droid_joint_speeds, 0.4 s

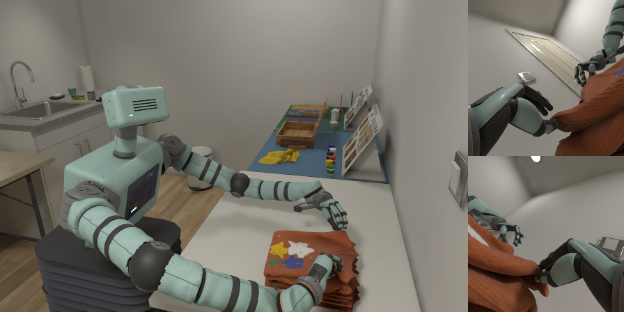R joints 94 53 -100 57 33 56 37, 727 -128 120, 41 72 -56, 27 48 83, 1, tips 12 29 106, 18 42 106, 1 42 106. L joints 67 27 -16 54 133 -52 -64, 738 65 119, 42 -72 -56, -28 48 -83, 17, tips 13 -25 104, 18 -54 106, 4 -54 105. Torso joints 146. Base. Camera 709 -875 690, -27 89 -35, 96 28 -3

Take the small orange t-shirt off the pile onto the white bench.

[0.00, 0.00, 0.00, 0.00, 0.00, 0.00, 0.00, 1.00, 0.000, 0.000, 0.000, 0.000, 0.000, 0.000, 0.000, 0.000, 0.000, -0.02, -0.02, 0.00, 0.02, -0.02, 0.02, -0.01, 0.80, 0.000, 0.000, 0.000, 0.000, 0.000, 0.000, 0.000, 0.000, 0.000, 0.000, 0.000, 0.000, 0.000]
